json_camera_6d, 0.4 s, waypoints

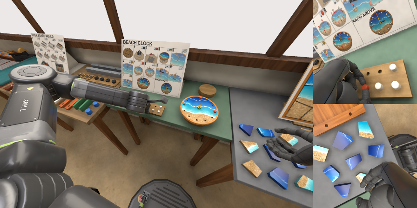R 406 107 348, -2 -19 98, 9 98 19, 20, tips 15 30 125, 21 65 125, 4 65 125, -13 65 121, -27 67 109. L -50 31 596, 6 62 78, 7 78 -63, 1, tips 17 -34 106, 18 -57 108, 7 -44 64, -10 -41 58, -21 -40 53. Base. Camera 1257, -6 -66 -75
{"right": {"position": [0.406, 0.107, 0.348], "rotation": [0.996, -0.093, -0.001, 0.091, 0.978, 0.188], "gripper": 0.020, "thumb": [0.015, 0.030, 0.125], "index": [0.021, 0.065, 0.125], "middle": [0.004, 0.065, 0.125], "ring": [-0.013, 0.065, 0.121], "little": [-0.027, 0.067, 0.109]}, "left": {"position": [-0.050, 0.031, 0.596], "rotation": [0.996, -0.094, -0.004, 0.071, 0.777, -0.625], "gripper": 0.001, "thumb": [0.017, -0.034, 0.106], "index": [0.018, -0.057, 0.108], "middle": [0.007, -0.044, 0.064], "ring": [-0.010, -0.041, 0.058], "little": [-0.021, -0.040, 0.053]}, "base": [0.000, 0.000, 0.000]}

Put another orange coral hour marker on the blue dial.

{"right": {"position": [0.406, 0.107, 0.348], "rotation": [0.996, -0.093, 0.000, 0.091, 0.978, 0.188], "gripper": 0.021, "thumb": [0.015, 0.029, 0.125], "index": [0.021, 0.065, 0.125], "middle": [0.005, 0.065, 0.125], "ring": [-0.013, 0.065, 0.121], "little": [-0.027, 0.067, 0.109]}, "left": {"position": [-0.049, 0.023, 0.585], "rotation": [0.996, -0.095, -0.004, 0.071, 0.777, -0.625], "gripper": 0.000, "thumb": [0.018, -0.038, 0.105], "index": [0.019, -0.054, 0.107], "middle": [0.007, -0.044, 0.064], "ring": [-0.011, -0.042, 0.057], "little": [-0.021, -0.041, 0.052]}, "base": [0.000, 0.000, 0.000]}
